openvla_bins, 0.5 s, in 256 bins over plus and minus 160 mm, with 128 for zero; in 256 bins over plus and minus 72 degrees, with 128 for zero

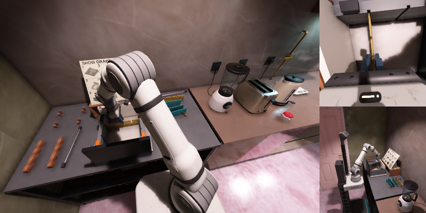R -248 89 762, 16 66 74, 21 71 -68, 15. Base. Camera 739, 0 -70 -71

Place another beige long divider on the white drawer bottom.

201 85 124 128 122 129 53 128 128 128
